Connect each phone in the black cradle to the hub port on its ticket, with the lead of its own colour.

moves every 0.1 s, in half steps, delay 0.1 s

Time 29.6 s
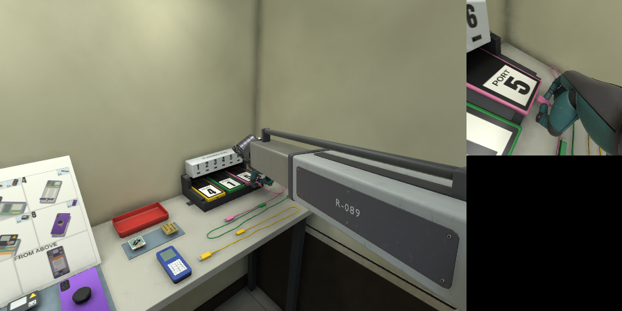C521 R523615464483598512582507557000t517536604i519558603m507532574r492528567l484530559e519562416

R494500508
R494500508
R494500508500498500500t504518487m500501498r500501498l500500499
R495500507500496500500
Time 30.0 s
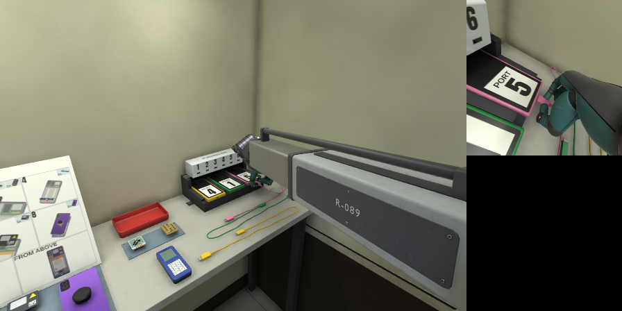C521 R523615465483598512582507556000t516537604i519558604m507532571r492528566l483531557e518562417

R495502507500496500500
R495502507500494500500r499500498
hold
hold
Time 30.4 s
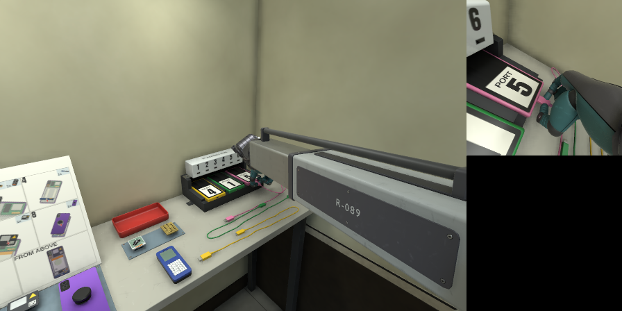C521 R523615465483598512580507559000t516537604i519558604m507533570r492528564l483531556e519562417

R497502506t504514492i503486491
R498500504t501505497i501495497r500500499
R500500503t500499500i500501500r501500500
R501502501
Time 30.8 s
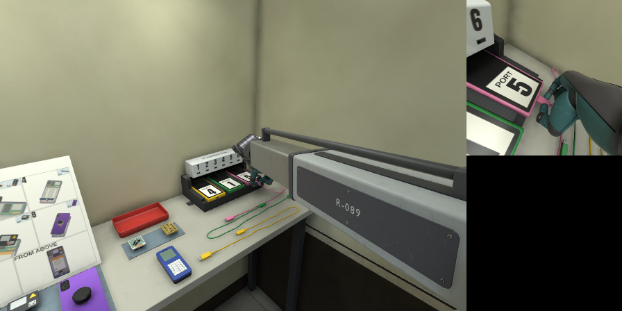C521 R523615465483598512580507559000t516536604i519560604m507533570r492528564l483531556e519561417

Rt500499500
Rt500499500i500500499r499500500
Rt500497500i500502500r499500500
Rt500492500i499507501m500500504r499500503l500500503
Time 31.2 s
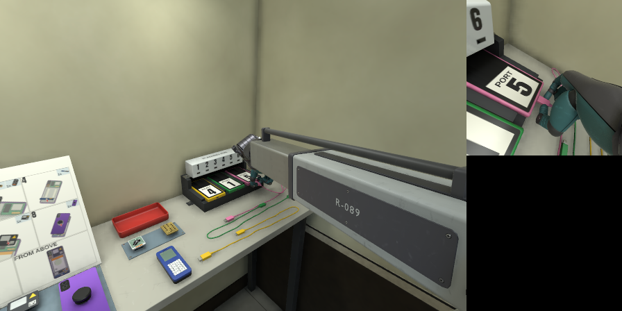C521 R523615465483598512580507559000t516534604i519561604m507533570r492528565l483531556e519562417

Rt501491500i499508501m500501505r500501506l500500508
Rt501495500i499505501m500501511l500500506
R500496500t501500500m499502511r499503507l500501509
R506480495t501502500i500499500m499503510r499502505
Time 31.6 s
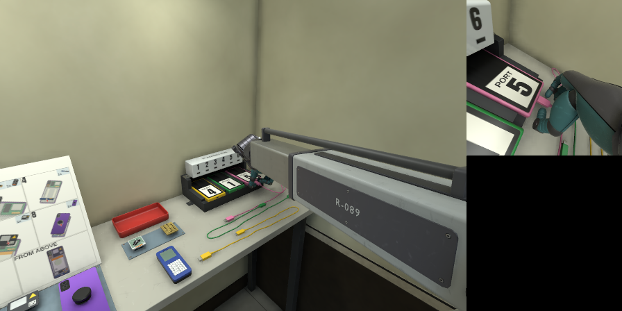C521 R523615466483598511580507559009t517527604i518568605m507533580r492530572l483530563e519561417

R512464486m499503506r499502504l500501505
R523458469500494500500m500501503r500501503l500502504
R526464452500488500500m500501502r500500502l500501502
R515476451500478503500l500501502
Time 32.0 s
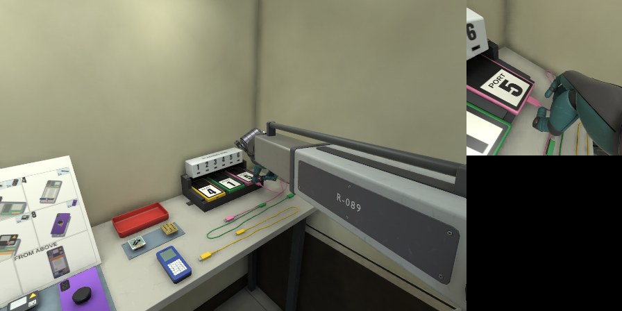C521 R527607458482598511577507564008t517529604i518567605m506536586r491532578l482532569e524555409

R498488462500470503500l500500502
R487496471500464503500
R484500477500462503500
R483502478501464504500
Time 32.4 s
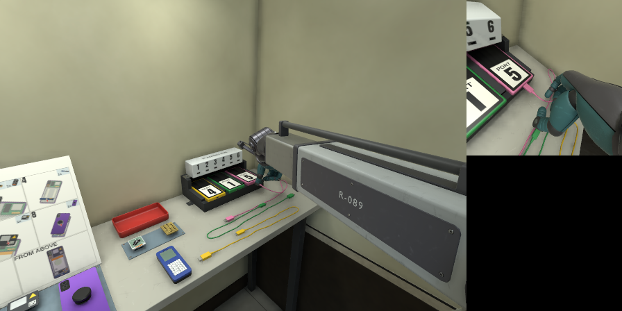C521 R525606452478597506560509580008t517529604i518567605m506536586r491531578l482532570e529553400

R480502478501464504500
R480502478501464504500
R480502481501464504500
R480502481501464504500
